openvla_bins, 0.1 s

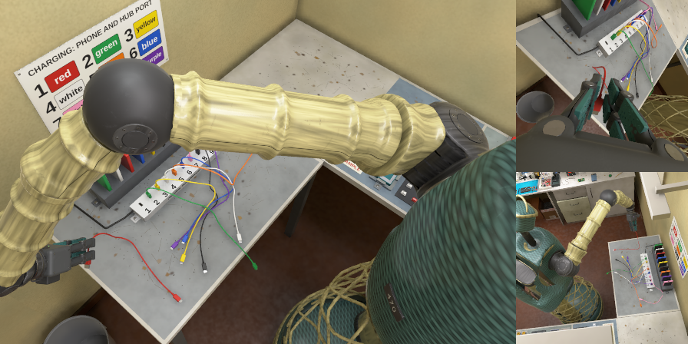R -417 186 942, 26 0 97, 97 1 -26, 15. Camera 1117, 7 -53 -84

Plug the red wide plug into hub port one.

126 120 135 147 137 136 12
